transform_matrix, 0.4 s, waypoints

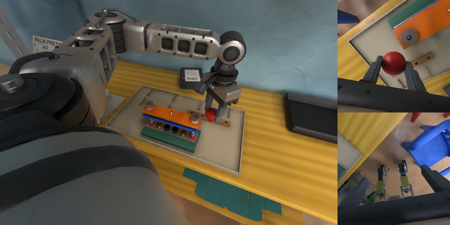R 393 -91 331, 0 0 -100, 0 -100 0, 110. L 421 266 157, 1 -1 -100, 24 97 0, 46. Base. Head 53 45. Camera 89 65 511, 43 57 -70, 80 -60 0
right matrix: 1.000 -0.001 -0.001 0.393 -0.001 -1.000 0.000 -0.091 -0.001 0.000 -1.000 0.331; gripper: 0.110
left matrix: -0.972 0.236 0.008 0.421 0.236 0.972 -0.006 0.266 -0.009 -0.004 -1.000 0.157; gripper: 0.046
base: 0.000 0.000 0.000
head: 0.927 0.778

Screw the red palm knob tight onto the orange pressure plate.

right matrix: 1.000 -0.001 0.000 0.393 -0.001 -1.000 0.000 -0.091 0.000 0.000 -1.000 0.332
left matrix: -0.999 -0.038 0.003 0.376 -0.038 0.999 0.001 0.330 -0.003 0.001 -1.000 0.212; gripper: 0.038
